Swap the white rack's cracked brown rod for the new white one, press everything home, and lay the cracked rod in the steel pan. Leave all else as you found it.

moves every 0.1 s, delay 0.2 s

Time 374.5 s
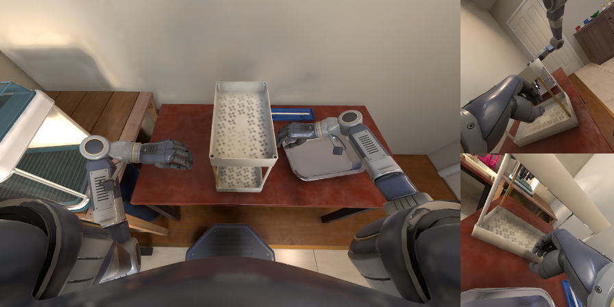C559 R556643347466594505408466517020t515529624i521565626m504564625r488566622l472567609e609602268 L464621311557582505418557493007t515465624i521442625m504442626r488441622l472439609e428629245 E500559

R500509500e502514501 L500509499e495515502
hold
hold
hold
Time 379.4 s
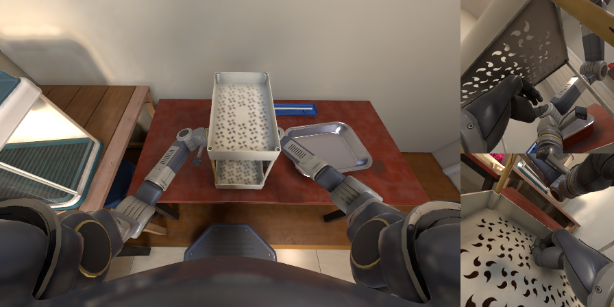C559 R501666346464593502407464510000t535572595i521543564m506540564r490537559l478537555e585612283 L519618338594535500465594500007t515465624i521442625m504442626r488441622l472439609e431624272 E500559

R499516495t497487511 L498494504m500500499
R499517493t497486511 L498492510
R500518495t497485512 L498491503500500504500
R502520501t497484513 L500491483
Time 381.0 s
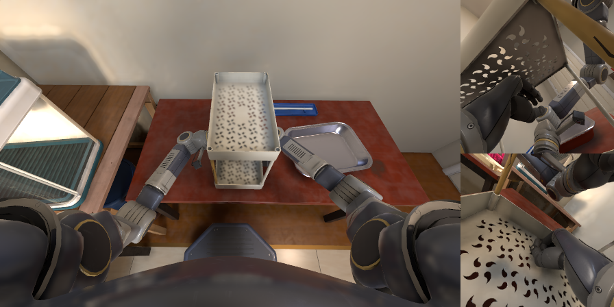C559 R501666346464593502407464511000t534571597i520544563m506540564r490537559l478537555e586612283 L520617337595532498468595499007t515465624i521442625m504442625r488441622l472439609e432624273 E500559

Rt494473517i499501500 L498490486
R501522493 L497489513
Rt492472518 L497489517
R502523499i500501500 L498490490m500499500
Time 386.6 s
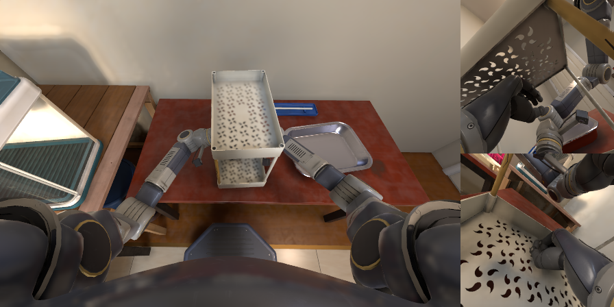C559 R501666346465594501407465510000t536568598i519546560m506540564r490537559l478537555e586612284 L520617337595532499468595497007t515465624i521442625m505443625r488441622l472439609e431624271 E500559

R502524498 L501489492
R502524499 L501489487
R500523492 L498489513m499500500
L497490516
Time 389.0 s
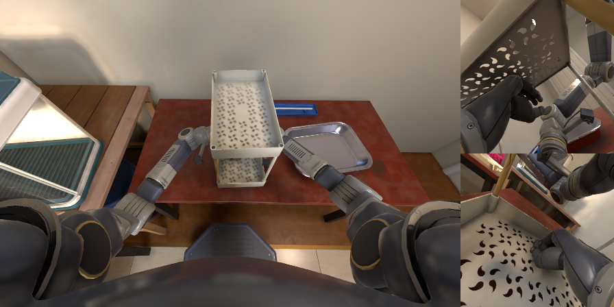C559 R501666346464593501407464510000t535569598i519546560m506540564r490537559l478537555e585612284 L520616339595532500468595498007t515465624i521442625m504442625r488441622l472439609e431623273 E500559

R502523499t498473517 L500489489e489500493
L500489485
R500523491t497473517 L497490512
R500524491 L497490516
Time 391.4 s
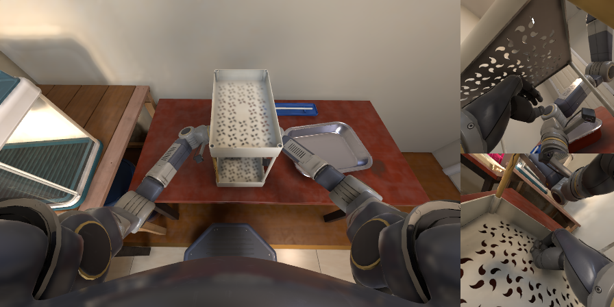C559 R501666346464593501407464510000t535569597i519546559m506540564r490537559l478537555e585612284 L521616340595532500468595498007t515465624i521442625m504442625r488442622l472439609e431623275 E500559

R502523499t498474517 L500489489
L499489486
R500523491 L497490512
R499523489 L496490523
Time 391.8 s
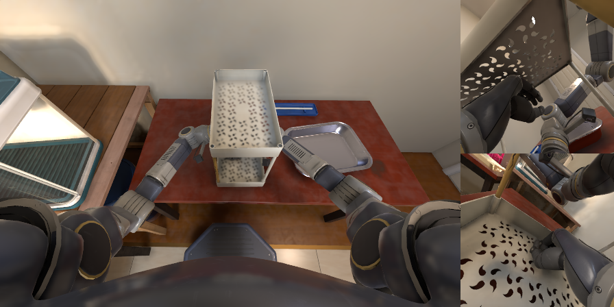C559 R501666346464593501407464510000t536569597i519546559m506540564r490537559l478537555e585612284 L521616340595532499468595498007t515465624i521442625m504442625r488442622l472439609e430623275 E500559

R500523494 L497489506
R501523496 L498489493m500499500e488498497
Rt500474517 L499488493
L499489496
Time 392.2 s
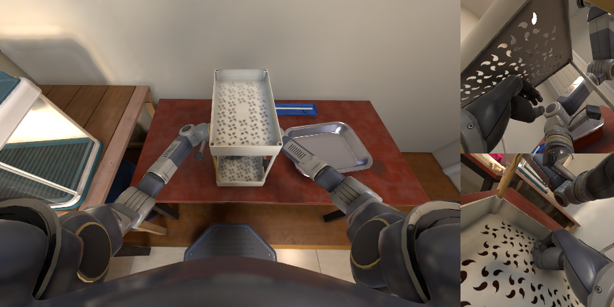C559 R501666345464593501407464510000t534568597i519546559m506540564r490537559l478537555e585612283 L520616342595532500468595499008t515465624i521442625m504442625r488442622l472439609e430621277 E500559

Rt498475517 Lm501500500
hold
hold
R501523494t497475517 L498489506
R500523493e496505496 L498489509
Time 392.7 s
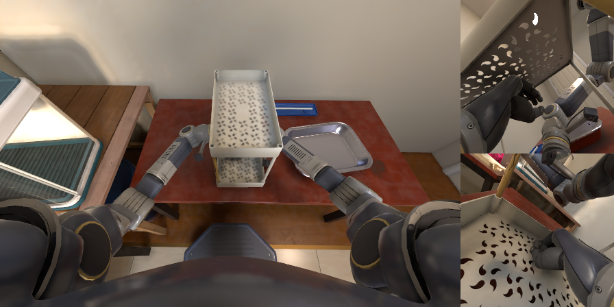C559 R501666345465593501407465510000t535569597i519546559m506540564r490537559l478537555e585612283 L520616342595532499468595498008t515465624i521442625m505442625r488442622l472439609e430621277 E500559

R502523498 L499488494
R503523502 L500488481
R502523497 L499489500m499501501
R499524490 L497491524
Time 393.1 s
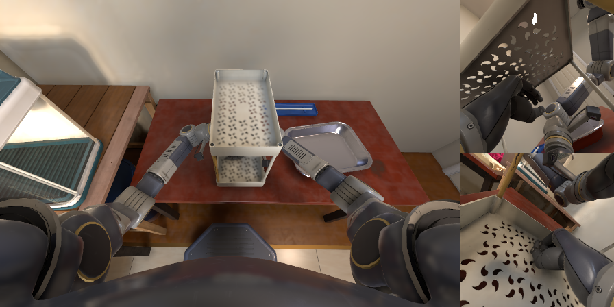C559 R501666345464593501407464510000t535569597i519546559m506540564r490537559l478537555e586611284 L520616341595531500469595498008t515465624i521442625m505442625r488442622l472439609e430622275 E500559

R500523495t495475517 L498489506m499501500e490492511
R502523500t498474517 L499488481
R501523496t498474517 L498488496
R500524489 L497491520
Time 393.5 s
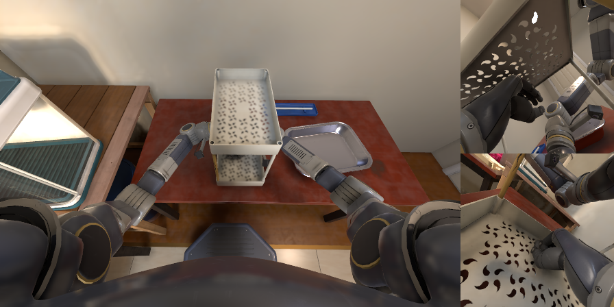C559 R501666345464593501407464510000t534570597i519546559m506540564r490537559l478537555e585612284 L520616342595531500469595498007t515465624i521442625m504442626r488442622l472439609e430622276 E500559

R501523495t496474518 L499489505
R502523501 L500488481e488504485
R501523496 L498488496m500499500e488495504
R499525489t496473518 L497491520e493484527
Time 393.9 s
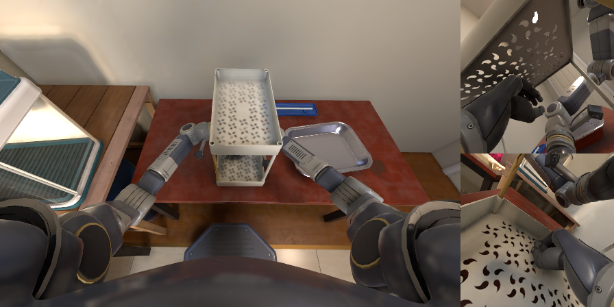C559 R501666345464593501407464510000t535569597i519546559m506540564r490537559l478537555e585612283 L520616342595531500469595498007t515465624i521442625m503443626r488442622l472439609e430622276 E500559

R500523495t496473518 L498490506m501499499e492493509
R502523500 L499489482
R501523495t498473518 L498488496
R500524489 L496490520
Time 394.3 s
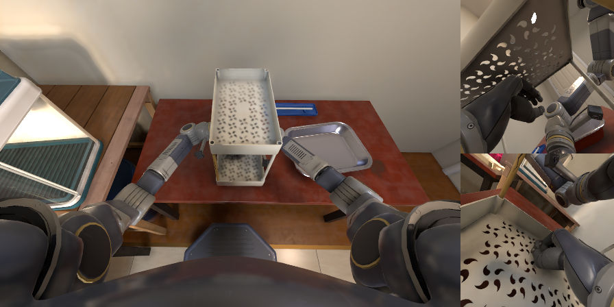C559 R501666345464593501407464510000t534569597i519546558m506540564r490537559l478537555e585612283 L521616342595531500469595498008t515465624i521442625m504442625r488442622l472439609e430622276 E500559

R500523495 L498489506m500500501
R502523500t499472518 L499488482e487503486
R501523496 L497488497
R499524489e497507492 L496491521m500501500
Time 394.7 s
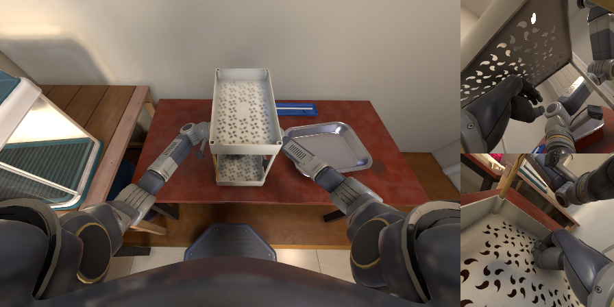C559 R501666345464593501407464510000t534569598i519546559m506540564r490537559l478537555e585612283 L521616342595531500469595499008t515465624i521442625m504441625r488442622l472439609e430622276 E500559

R500524495t496471518 L498490506
R503523501 L500489482
R501523496 L498488496
R499524489 L496491520
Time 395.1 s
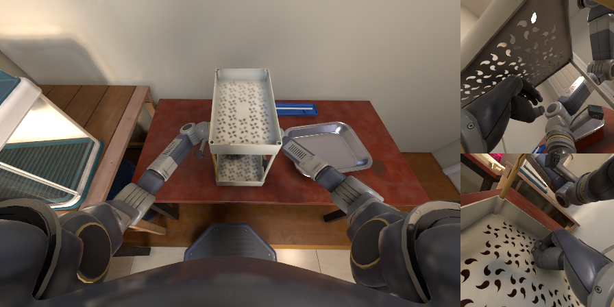C559 R501666345464593501407464510000t534569598i519546559m506540564r490537559l478537555e585612284 L520616342595531500469595498007t515465624i521442625m504442625r488442622l472439609e430622276 E500559

R501523495t496471518 L498489506e490492510
R503523501 L499488482e486503486
R501523496t499471518 L497488496e489496503
R499525489t497471518 L496491521e494485526
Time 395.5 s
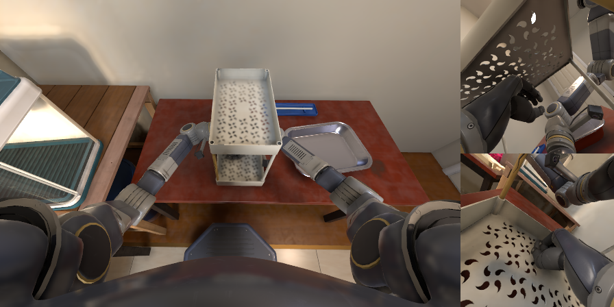C559 R501666345464593501407464510000t534569598i519546558m506540564r490537559l478537555e585612283 L521616342595531500469595499007t515465624i521442625m504442625r488442622l472439609e430622276 E500559

R500524495t496471518 L498489506e492493509
R503523500 L499488482
R502523495t499472517 L498488496
R500525489 L496491521
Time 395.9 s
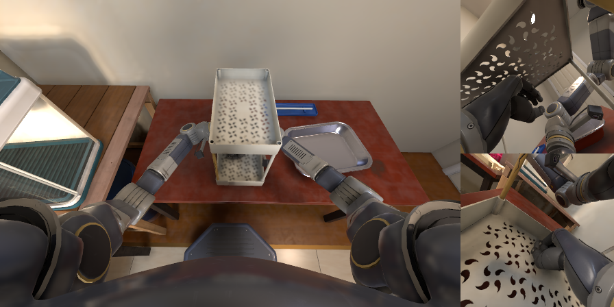C559 R501666345464593501407464510000t534569598i519546559m506540564r490537559l478537555e585612283 L521616342595531500469595498007t515465624i521442625m504442625r488442622l472439609e430622276 E500559

R500524495 L497490506
R502523500 L499488482m499499500e487504485
R501523496 L498488496e488495504
R500525489 L497491521e493484526
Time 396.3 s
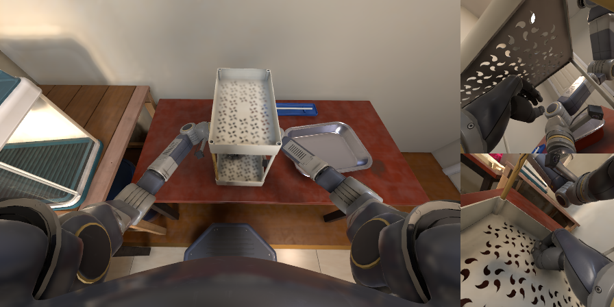C559 R501666345464593501407464510000t534569597i519546559m506540564r490537559l478537555e585612283 L520616342595531500469595498007t515465624i521442625m504442625r488442622l472439609e430622276 E500559

R501524495 L498490506e492493508
R502523500t499473517 L499489482e489505484
R501523495 L497488496e490496502
R499524489 L496491520m501500500e494485526
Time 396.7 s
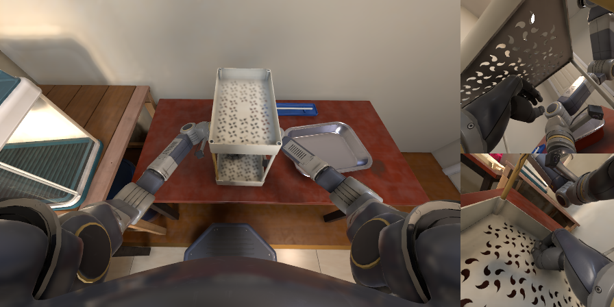C559 R501666345464593501407464510000t534569597i519546559m506540564r490537559l478537555e585612283 L521616342595531500469595498008t515465624i521442625m503442625r488442622l472439609e429622276 E500559

R500523495 L498489506e492493508
R502524500 L499489482e489505485
R501523495 L498488496m500501500e490496503
R499524489t497473518 L497491521
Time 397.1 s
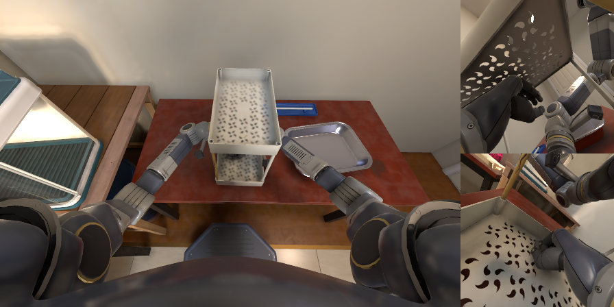C559 R501666345464593501407464510000t534568597i519546559m506540564r490537559l478537555e585612283 L521616342595531500469595499008t515465624i521442625m504441625r488442622l472439609e429622276 E500559

R500523495t497474517 L498489506
R502524500 L499489482
R501523495t499474517e495505497 L497489497
R499524489 L496491521
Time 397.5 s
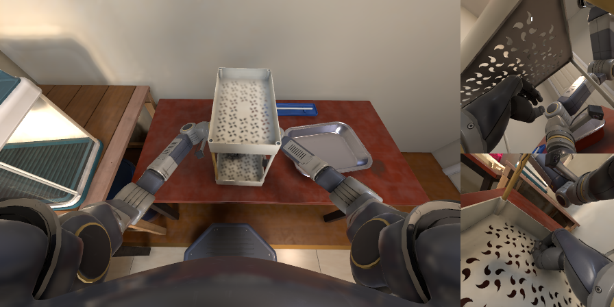C559 R501666345464593501407464510000t534568597i519546559m506540564r490537559l478537555e585612283 L521615342595531500469595499007t515465624i521442625m504442625r488442622l472439609e430622276 E500559

R500523495t496474517 L498489506e490492510
R502523500t499474517 L499489482m500500499e487503486
R502523496 L498488496e489495503
R500524489t497474518 L497491520
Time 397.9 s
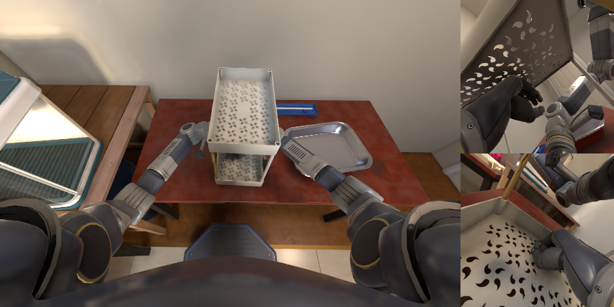C559 R501666345464593501407464510000t534569597i519546559m506540564r490537559l478537555e585612284 L521615342595531500469595499007t515465624i521442625m504442625r488442622l472439609e429621276 E500559

R501523495t496474517 L498489506m500499500
R502523500t499474517 L499489482m500499501
R501523496 L498488496
R499524489t496474518 L496491522e493483528
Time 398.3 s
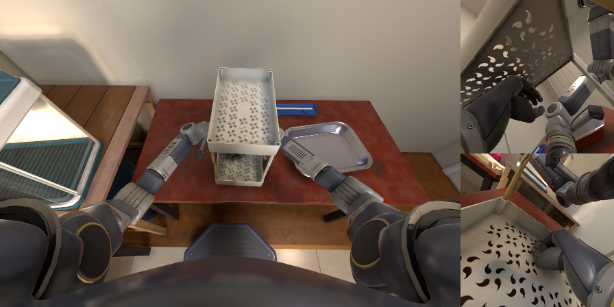C559 R501666345464593501407464510000t535569597i519546559m506540564r490537559l478537555e585612283 L521615342595531500469595499007t515465624i521442625m504442624r488442622l472439609e430622276 E500559

R499523492 L497489517e491487520
R500523495 L498488498
R501523496 L498488492
hold
